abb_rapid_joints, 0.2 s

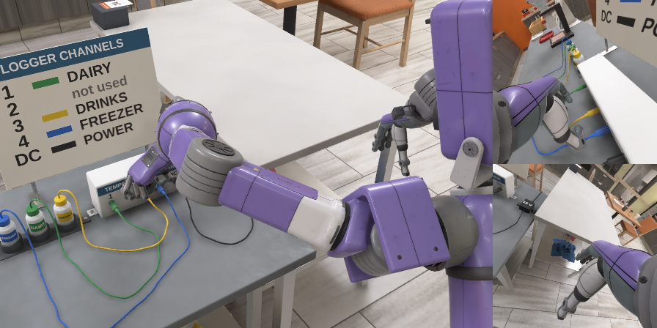R joints 151 20 -75 128 -87 104 -73, 376 18 190, -12 0 -99, 99 0 -12, 96, tips 15 -12 123, 21 106 124, 4 106 125, -13 107 122. L joints -15 122 38 77 82 -86 124, 554 531 70, 16 -6 -98, 33 -94 11, 34, tips 16 -13 109, 16 -79 109, 6 -43 74, -10 -41 66. Torso joints 230. Base. Camera -419 594 844, 77 -24 -59, -29 -96 1
T_ROB_R: MoveAbsJ [151.4,20.1,-75.3,127.7,-87.5,103.5,-72.8], vmax, fine, tool0;
T_ROB_R: g_MoveTo 96.0;
T_ROB_R: Set_thumb [14.9,-12.0,123.1];
T_ROB_R: Set_index [21.1,105.6,124.2];
T_ROB_R: Set_middle [3.9,106.3,125.3];
T_ROB_R: Set_ring [-12.6,106.7,121.6];
T_ROB_L: MoveAbsJ [-14.8,121.6,38.1,77.0,82.4,-86.1,124.1], vmax, fine, tool0;
T_ROB_L: g_MoveTo 33.7;
T_ROB_L: Set_thumb [15.6,-12.6,108.5];
T_ROB_L: Set_index [15.6,-79.3,108.7];
T_ROB_L: Set_middle [6.0,-43.4,74.0];
T_ROB_L: Set_ring [-9.8,-40.6,65.6];
Set_torso [229.6];
Set_base [0.0,0.0,0.0];

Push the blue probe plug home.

T_ROB_L: MoveAbsJ [-5.7,116.6,35.6,88.5,78.3,-93.0,127.5], vmax, fine, tool0;
T_ROB_L: g_MoveTo 32.0;
T_ROB_L: Set_thumb [15.3,-14.1,108.2];
T_ROB_L: Set_index [15.6,-79.3,108.2];
T_ROB_L: Set_middle [5.8,-43.3,73.9];
T_ROB_L: Set_ring [-9.8,-40.6,65.0];
Set_base [0.1,0.0,0.0];
